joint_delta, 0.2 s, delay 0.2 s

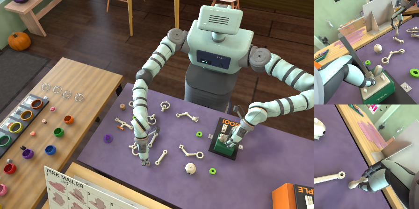R joints 93 35 -57 46 89 -66 25, 767 -131 71, 0 0 -100, 92 39 -1, 14, tips 13 25 105, 18 53 106, 4 51 106. L joints 80 87 -63 125 82 -57 90, 538 203 107, -2 -35 -93, -100 2 2, 21, tips 12 -23 106, 18 -57 107, 3 -57 108. Torso joints 127. Base. Camera 1064 135 1098, -49 -28 -82, -41 91 -7

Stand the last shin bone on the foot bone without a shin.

R506543501603503457579486t500508497i499494498m499499499 L500500500500500500500503t500502500i500498500m500498500 B500500500
